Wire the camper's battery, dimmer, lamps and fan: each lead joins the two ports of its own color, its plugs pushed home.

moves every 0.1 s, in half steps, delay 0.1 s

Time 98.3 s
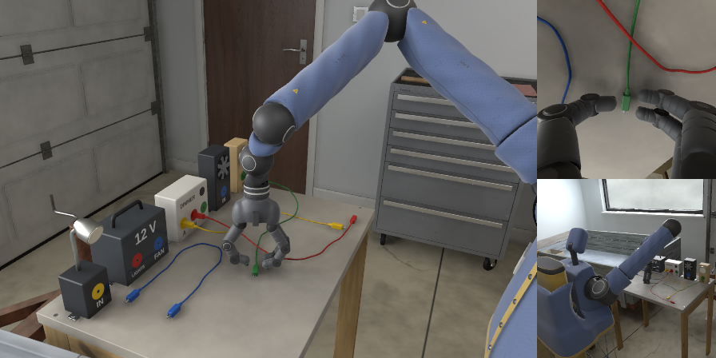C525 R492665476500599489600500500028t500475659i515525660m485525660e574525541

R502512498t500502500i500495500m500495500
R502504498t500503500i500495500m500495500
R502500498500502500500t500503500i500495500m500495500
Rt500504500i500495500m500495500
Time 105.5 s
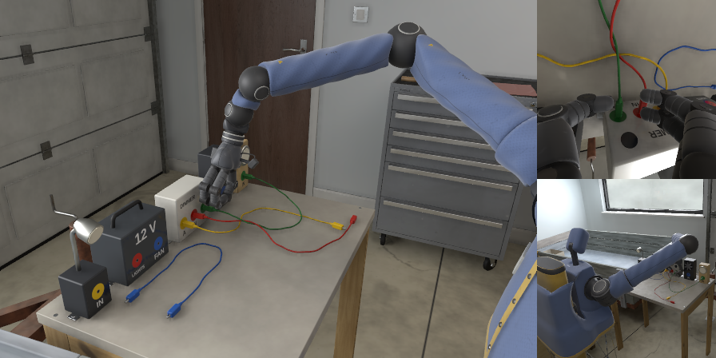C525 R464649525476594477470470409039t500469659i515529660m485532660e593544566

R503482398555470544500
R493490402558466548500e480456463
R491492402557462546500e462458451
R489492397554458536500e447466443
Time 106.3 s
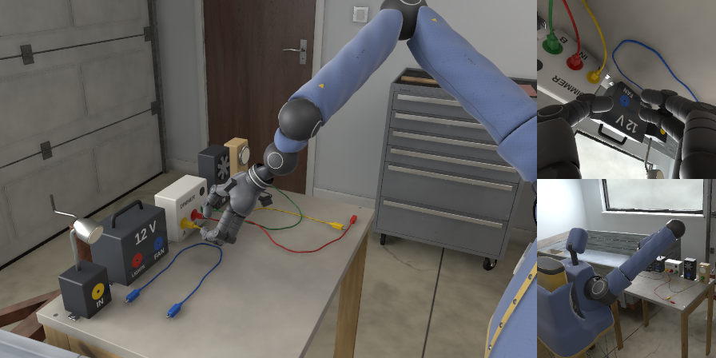C525 R462643486433573512521534408039t500469658i515530660m485530660e581524546

R474498393522442470500e449504455
R473498401514444455500e438548481
R473504413506448445500e423562475
R474512419499452437500
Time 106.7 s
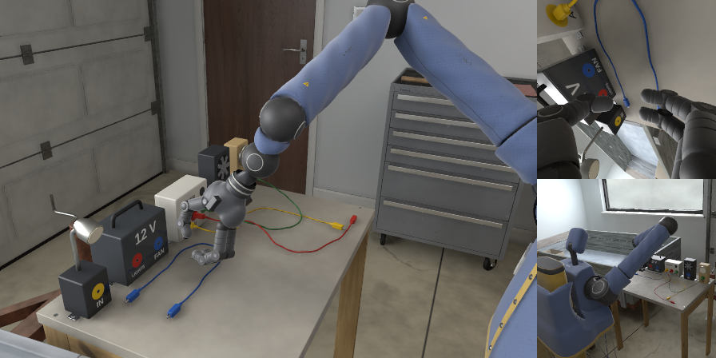C525 R456644460446584498566541437039t500469658i515530660m485530660e569525536

R473516417499456439500e399538408
R478528420499460452500e401552406
R484540432499466464500e414550412
R490546459501480482500
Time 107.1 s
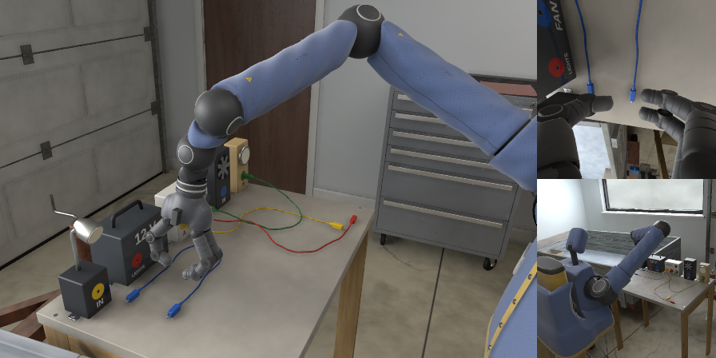C525 R452649443486598487593508465039t500469658i515530660m485530660e550534520

R495542479501490494500
R501526492
hold
hold
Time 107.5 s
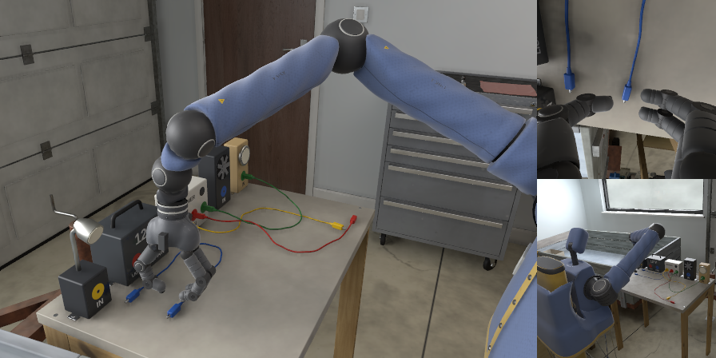C525 R451657438497599486597499475039t500469658i515530660m485530660e542539512

hold
R502518498502510502500t500505500i500495500m500495500
R506536499502520502500
R506546499500518500500i500495500m500495500
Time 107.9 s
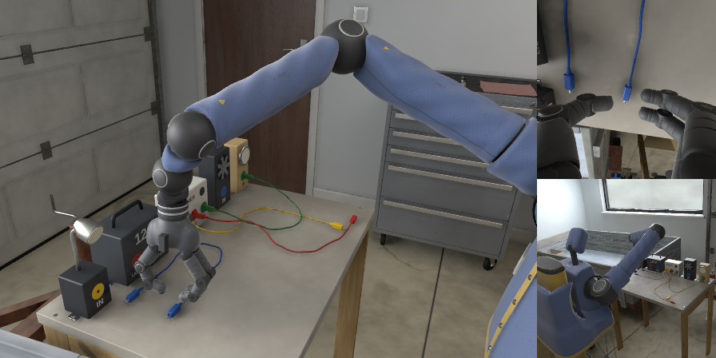C525 R451658438496599487596500472037t500470658i515529660m485529660e542540512

R504540499500510500500t500503500i500495500m500495500
R502526498500504500500i500495500m500495500
R501512496t500502500i500495500m500495500
R502504498t500503500i500495500m500495500
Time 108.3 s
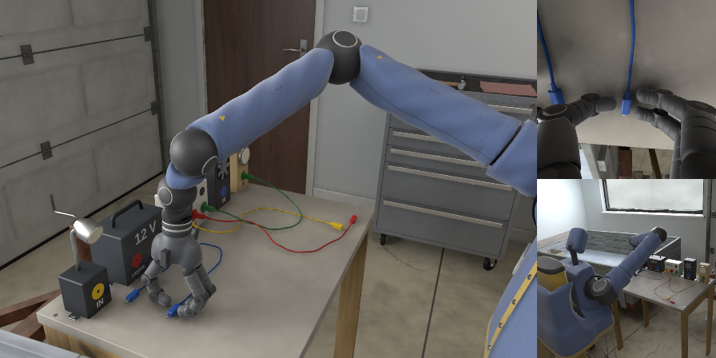C525 R452666438495599487593500464027t500474659i515523660m485524660e540546514

Rt500504500i500495500m500495500
Rt500504500i500495500m500495500
Rt500504500i500495500m500495500
Rt500504500i500495500m500495500
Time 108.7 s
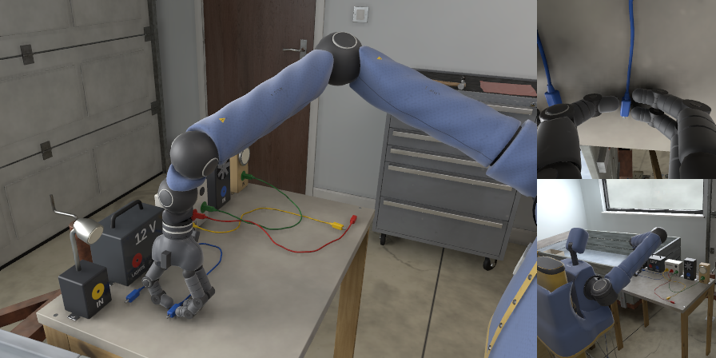C525 R452668438495599487593500463016t500478659i515517660m485517660e540547514

Rt500504500i500496500m500495500
Rt500501500i500496501m500499500
Rt500499500i500499501m500501500
Rt500507495i500495497m500494496
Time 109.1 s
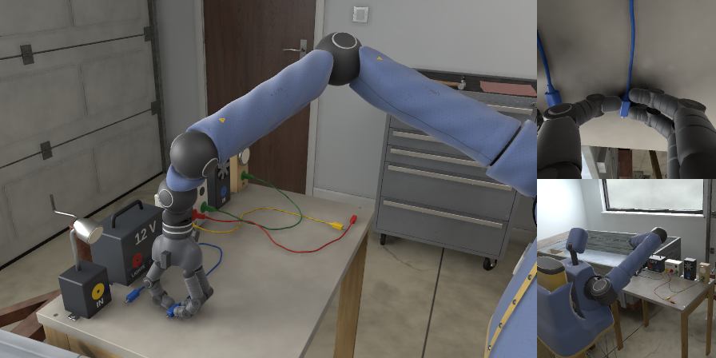C525 R452668438495599487593500464009t500481659i515512660m485514660e540547514

Rt500516490i500490493m500487493
Rt500521486i500485490m500482490
Rt500520488i500485491
R502494498
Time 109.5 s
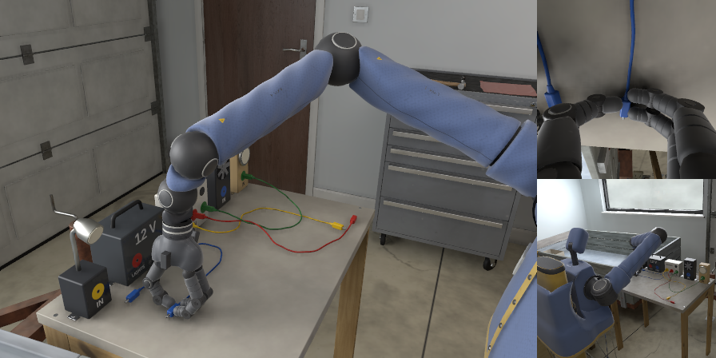C525 R452668438495599487593500464007t500483658i515511659m485513659e540547514

R502474498
R505450503500504502500t500520487i500485492m500482491
R513424518501514510500e536458527
R522412539503524520500e562442551
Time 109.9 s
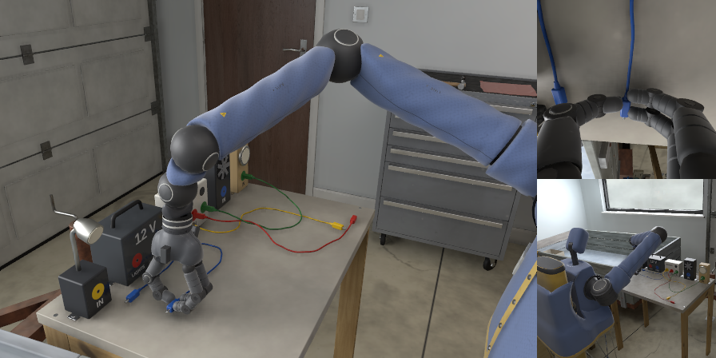C525 R452663438494599487593501463006t500484658i515510658m485513659e541544515

R536420565505530536500e589438582
R547442582505534546500e603456604
R552466591502536552500e603484610
R552480593500538555500e599502605
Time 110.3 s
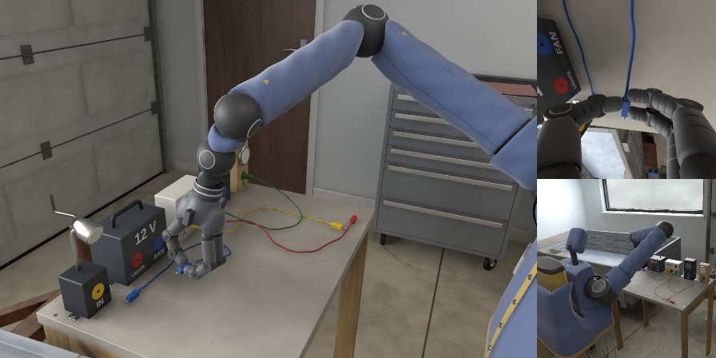C525 R458648451470595494580522445006t500483658i515510659m485513660e559532531

R553490595499538551500e587514592
R553492599497540545500e579520581
R554496605491542532500e576522574
R553498609485542518500e575522568
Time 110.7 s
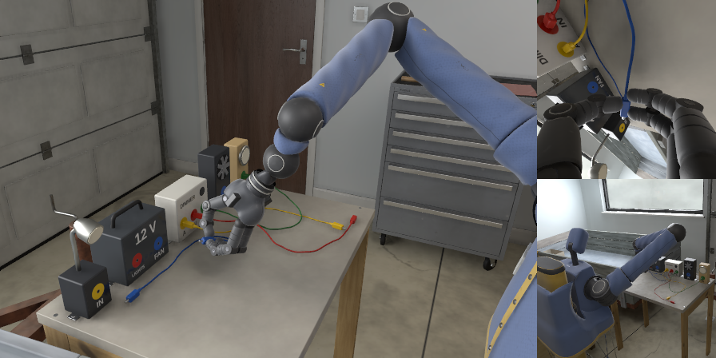C525 R468644473437578506549545426006t500483658i515510659m485513660e578533550

R551500612483542511500e576522563
R549502612481542505500e575524557
R547504612479542495500e574522552
R543504611478542487500e569518544
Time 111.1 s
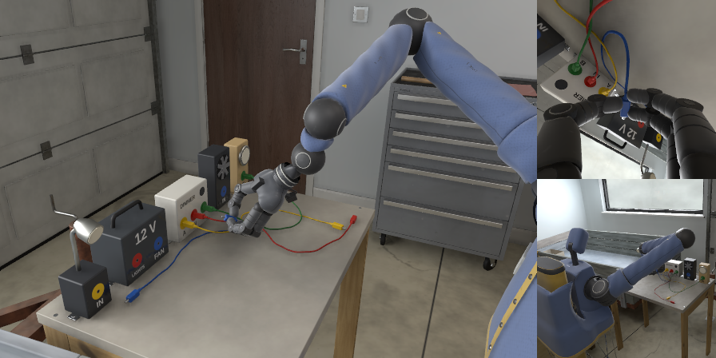C525 R478645497433573516519538410006t500483658i515510659m485513660e595537564

R537506612474542474500e562514535
R530506609470538464500e544512524
R522510610469536456500e522512515
R516516609469536454500e497514507
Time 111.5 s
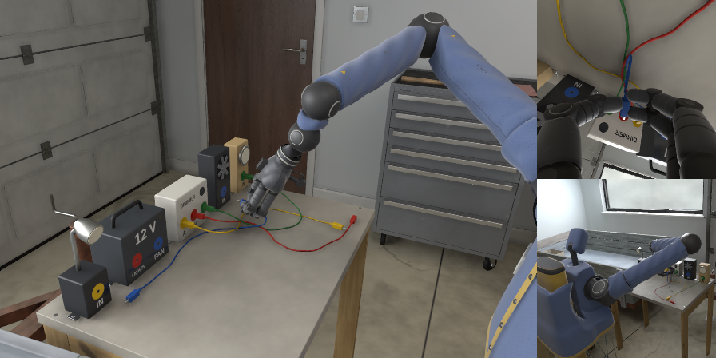C525 R486647521451585518496519402006t500483658i515510659m485513660e608540571

R500524607471534456500e471520498
R481528602474532463500e448526492
R460530583484526474500e435526483
R447526563492518487500e432524480
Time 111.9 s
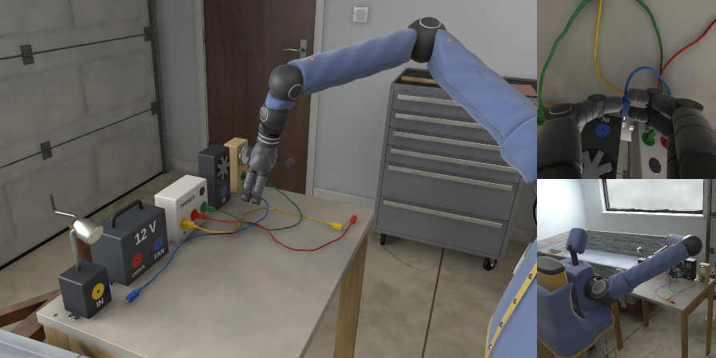C525 R487652543482598506476501403006t500483658i515510659m485513660e604543572

R449516538499510496500
R459502520
R475498508
hold
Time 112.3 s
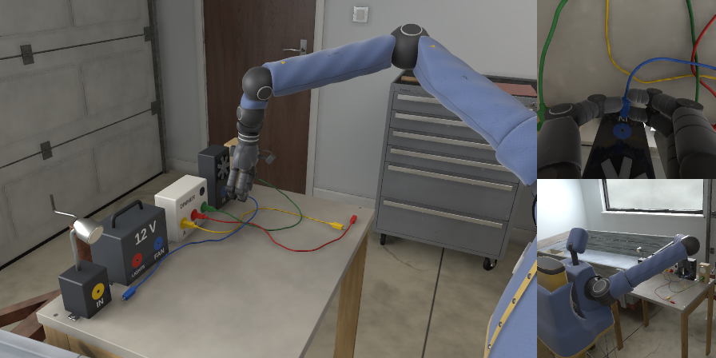C525 R478657553489599503467499406006t500483658i515510659m485513660e594547568

hold
hold
hold
R492494501502506500500
